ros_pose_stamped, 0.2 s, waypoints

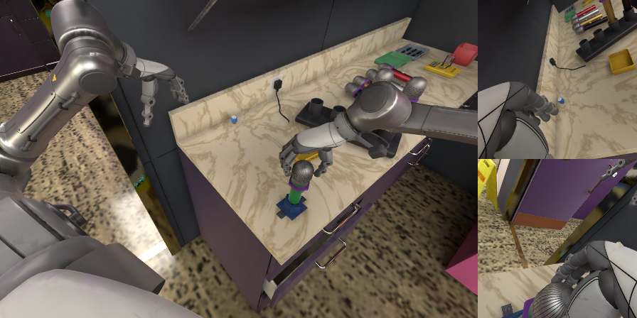R 541 107 176, 0 0 -100, -35 94 0, 57, tips 13 14 134, 25 88 136, 6 88 136, -11 88 131. L 443 452 298, 0 0 -100, -100 0 0, 104, tips 9 10 133, 25 -112 135, 6 -113 135, -11 -113 131. Base. Camera 124 45 641, 58 36 -73, 52 -85 0
right_pose: {position: {x: 0.5410, y: 0.1069, z: 0.1763}, orientation: {x: 0.177, y: -0.984, z: 0.000, w: 0.000}}
right_gripper: {position: 0.0575}
right_thumb: {thumb_x: 0.0126, thumb_y: 0.0142, thumb_z: 0.1339}
right_index: {index_x: 0.0251, index_y: 0.0881, index_z: 0.1356}
right_middle: {middle_x: 0.0064, middle_y: 0.0878, middle_z: 0.1358}
right_ring: {ring_x: -0.0112, ring_y: 0.0885, ring_z: 0.1315}
left_pose: {position: {x: 0.4432, y: 0.4523, z: 0.2980}, orientation: {x: 0.707, y: -0.707, z: 0.000, w: 0.002}}
left_gripper: {position: 0.1037}
left_thumb: {thumb_x: 0.0088, thumb_y: 0.0099, thumb_z: 0.1331}
left_index: {index_x: 0.0249, index_y: -0.1125, index_z: 0.1348}
left_middle: {middle_x: 0.0065, middle_y: -0.1125, middle_z: 0.1353}
left_ring: {ring_x: -0.0114, ring_y: -0.1133, ring_z: 0.1313}
base: {forward: 0.0000, left: 0.0000, turn_left: 0.000}

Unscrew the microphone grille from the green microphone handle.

right_pose: {position: {x: 0.5413, y: 0.1067, z: 0.1765}, orientation: {x: 0.180, y: -0.984, z: -0.001, w: 0.000}}
right_gripper: {position: 0.0459}
right_thumb: {thumb_x: 0.0137, thumb_y: 0.0194, thumb_z: 0.1344}
right_index: {index_x: 0.0251, index_y: 0.0817, index_z: 0.1356}
right_middle: {middle_x: 0.0064, middle_y: 0.0804, middle_z: 0.1358}
right_ring: {ring_x: -0.0112, ring_y: 0.0823, ring_z: 0.1315}
left_pose: {position: {x: 0.4431, y: 0.4517, z: 0.2986}, orientation: {x: 0.707, y: -0.707, z: 0.000, w: 0.001}}
base: {forward: 0.0004, left: -0.0003, turn_left: 0.001}
